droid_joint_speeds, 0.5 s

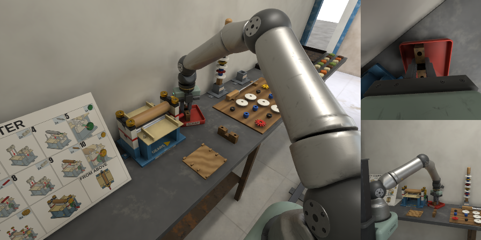R joints 38 61 25 73 -27 53 22, 623 -263 25, 0 0 -100, -50 -87 0, 19. Torso joints 513. Base. Camera 111 284 569, 55 -56 -62, -70 -72 2

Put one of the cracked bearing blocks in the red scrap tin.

[0.00, 0.00, 0.00, 0.00, 0.00, 0.00, 0.00, 0.73, 0.000, 0.000, 0.000, 0.000]
